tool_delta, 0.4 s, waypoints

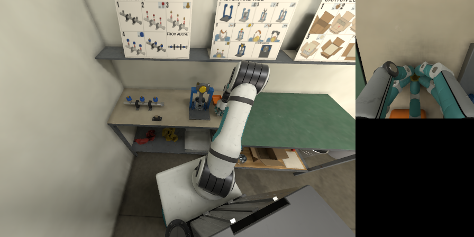R 346 756 627, 0 100 0, -61 0 79, 13, tips 0 -14 146, 13 -4 146, 9 12 146, -9 13 146, -14 -5 147. Base. Camera 772, 0 80 61, 100 0 0

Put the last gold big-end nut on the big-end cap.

R501500489500501500487t500506496i488504493m493491494r506489493l512504493 B500499500
